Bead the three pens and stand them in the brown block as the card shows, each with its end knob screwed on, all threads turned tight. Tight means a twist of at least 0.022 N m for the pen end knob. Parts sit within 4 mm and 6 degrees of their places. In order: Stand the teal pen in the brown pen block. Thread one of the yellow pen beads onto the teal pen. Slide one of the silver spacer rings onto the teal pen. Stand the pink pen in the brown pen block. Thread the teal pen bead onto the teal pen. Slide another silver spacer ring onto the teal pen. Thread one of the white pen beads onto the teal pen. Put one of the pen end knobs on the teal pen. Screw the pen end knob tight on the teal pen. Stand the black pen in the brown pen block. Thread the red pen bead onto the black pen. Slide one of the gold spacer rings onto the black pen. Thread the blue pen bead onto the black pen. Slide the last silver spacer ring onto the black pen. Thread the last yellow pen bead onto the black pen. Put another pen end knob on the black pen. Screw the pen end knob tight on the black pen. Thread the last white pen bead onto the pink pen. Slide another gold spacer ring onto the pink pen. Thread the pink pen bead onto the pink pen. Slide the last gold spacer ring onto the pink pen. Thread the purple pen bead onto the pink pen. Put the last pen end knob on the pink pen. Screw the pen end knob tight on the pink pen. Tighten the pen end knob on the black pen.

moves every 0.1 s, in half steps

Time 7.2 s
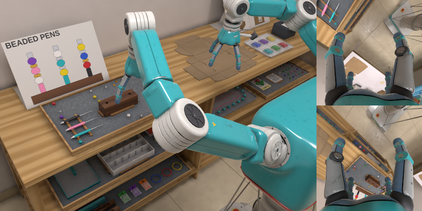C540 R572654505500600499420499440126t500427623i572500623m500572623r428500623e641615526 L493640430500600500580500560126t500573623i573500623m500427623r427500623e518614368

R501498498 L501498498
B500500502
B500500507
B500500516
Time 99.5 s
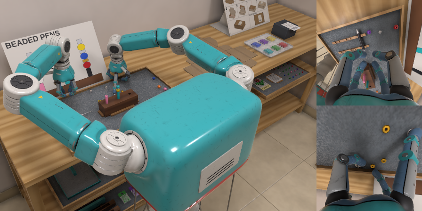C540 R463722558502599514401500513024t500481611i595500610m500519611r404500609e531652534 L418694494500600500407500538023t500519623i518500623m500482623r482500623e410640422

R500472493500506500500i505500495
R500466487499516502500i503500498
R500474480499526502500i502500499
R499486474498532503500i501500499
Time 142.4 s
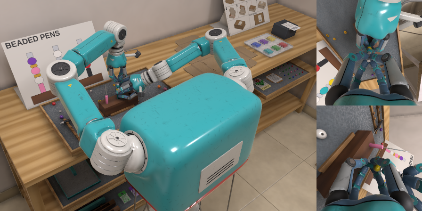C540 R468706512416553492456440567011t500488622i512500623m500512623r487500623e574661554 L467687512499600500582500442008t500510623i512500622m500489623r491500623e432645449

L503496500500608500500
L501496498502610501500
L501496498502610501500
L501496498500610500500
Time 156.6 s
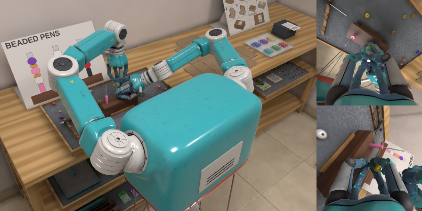C540 R468706512416553492456440567011t500487622i513500623m500512623r488500623e574661554 L467687512500600500465500594007t500510623i511500623m500489623r491500623e433640448

Ri491499495m498491495r510499495 L500496500502604501500
Ri490499495m498491495r509499495 L501498498503602500500
Rm498491495r509499495 L501496498503602500500
Rm498491495r509499495 L501496498502602501500
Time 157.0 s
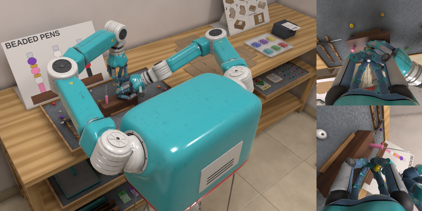C540 R468706512416553492456440567011t500487622i513500623m500512623r488500623e574661554 L467687512500600500541500591007t500510623i511500623m500489623r491500623e433642449

Ri491499496m498491496r509499496 L501496498500602500500
Ri491499496m498491496r510499496 L501496498500602500500
Ri491499496m498491496r509499496 L500496500503602500500
Ri491499495m498491495r510499495 L501496498503604500500
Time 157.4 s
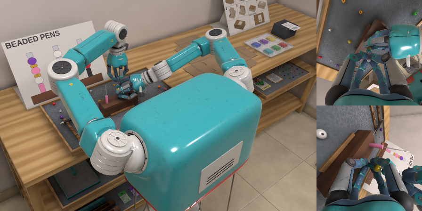C540 R468706512416553492456440567011t500488622i512500623m500512623r488500623e574661554 L467687512500600500593500537007t500510623i511500623m500490623r491500623e433644449

Ri491499495m498491495r510499495 L501496498503604500500
Ri491499495m498491495r510499495 L501496498500602500500
Rm498491495r510499495 L501496498500602500500
Rm498491495r510499495 L501496498503602500500
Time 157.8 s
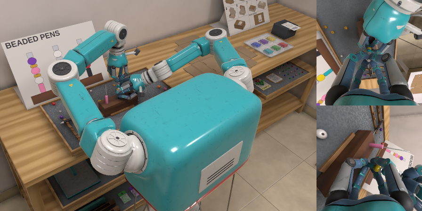C540 R468706512416553492456440567011t500488622i512500623m500512623r488500623e574661554 L467687512500600500592500461007t500510623i511500623m500490623r491500623e433645449

Ri491499496m498491495r510499495 L501496498503602500500
Ri491499496m498491495r510499495 L501496498502602501500
Ri491499496m498491495r510499495 L501496498502604501500
Rm498491495r510499495 L501496498500604500500
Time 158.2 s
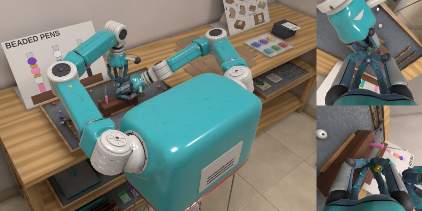C540 R468706512416553492456440567011t500488622i512500623m500512623r488500623e574661554 L467687512500600500547500412007t500510623i511500623m500490623r491500623e433646449

Rm498491495r510499495 L501496498500602500500
Rm498491495r510499495 L503496500503602500500
Rm498491495r510499495 L501496498503596500500
Ri491499496m498491496 L501496498500560500500
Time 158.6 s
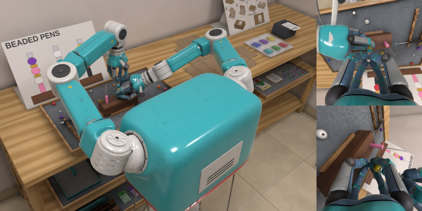C540 R468706512416553492456440567011t500488622i512500623m500512622r488500623e574661554 L467687512500600500468500405007t500510623i512500623m500490623r491500623e433647450

Rm498491496r510499495 Li487501492m501512493
Ri491499495m498491496r510499495 Lm501511494
Ri491499495m498491495r510499495 Lm501511494
Ri491499495m498491495r510499495 Lt500495497i490500495m501509495r508500496
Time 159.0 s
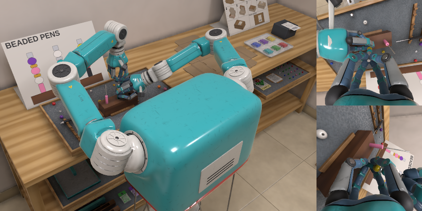C540 R468706512416553492456440567011t500488622i512500623m500512623r488500623e574661554 L467687512500600500465500406007t500510623i511500623m500490623r491500623e433647450

Rm498491495r510499495 L501496498500494500500t500498499i497500499m500503499r503500499
Ri491499496m498491496 L501496498500484500500t500501500i501500500m500499500r499500500
Ri491499496m498491496r510499495 L501496498500456500500t500502500i502500500m500498500r498500500
Ri491499496m498491496r510499495 L500496497500426500500t500503500i503500500m500497500r497500500
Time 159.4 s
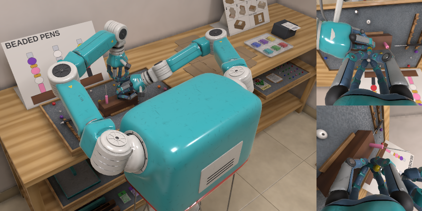C540 R468706512416553492456440567011t500488622i512500623m500512623r488500623e574661554 L467687512500600500489500401011t500512623i514500624m500488623r489500623e433647450

Rm498491495r510499495 L500496497500408500500t500504500i504500500m500496500r496500500
Ri491499495m498491495r510499495 L500498500500400500500t500504500m500496500r495500500
Ri491499495m498491495r510499495 L500498500499398502500
Ri491499495m498492496r510499495 L500498497497398500500m500498500r497500500
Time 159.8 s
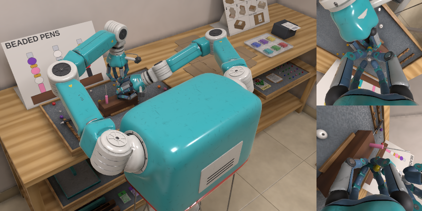C540 R468706512416553492456440567011t500487622i512500623m500512623r488500623e574661554 L467687512500600500559500420019t500516623i517500624m500484623r485500623e433646450

Ri491499496m498492496r510499495 L500496497498398499500
Ri491499496m498492496r510499495 L500496497500398500500
Ri491499496m498492496r510499495 L501498498500398500500
Ri491499495m498492496r510499495 L501498498500398500500
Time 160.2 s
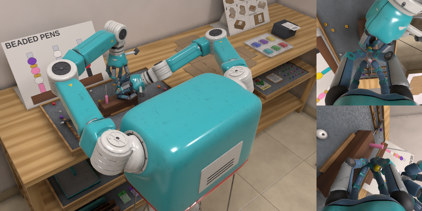C540 R468706512416553492456440567011t500487622i512500623m500512623r488500623e574661554 L467687512500600500599500484020t500516623i517500624m500483623r483500623e433645449

Ri491499495m498492496r510499495 L501496498500396500500
Ri491499495m498492496r510499495 L501496498498396499500
Ri491499496m498492496r510499495 L501498498498398499500
Ri491499496m498492496r510499495 L501498498500398500500
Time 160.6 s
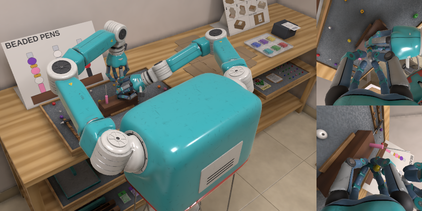C540 R468706512416553492456440567011t500487622i512500623m500512623r488500623e574661554 L467687512500600500581500558020t500516623i517500624m500483623r483500623e433643449

Ri491499496m498492496r510499495 L501496498500398500500
Ri491499495m498492496r510499495 L501496498498398499500
Ri491499495m498492496r510499495 L501498498498398499500
Ri491499495m498492496r510499495 L501498498497398500500
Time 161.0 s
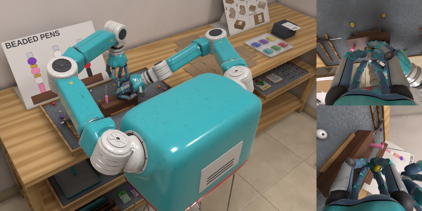C540 R468706512416553492456440567011t500487622i512500623m500512623r488500623e574661554 L467687512500600500518500598020t500516623i517500624m500483623r483500623e433641448

Ri491499496m497492496r510499495 L501496498499396502500
Ri491499496m497492496r510499495 L501498498500396500500
Ri491499496m497492496r510499495 L501498498500398500500
Ri491499495m498492496r510499495 L501496498498398499500
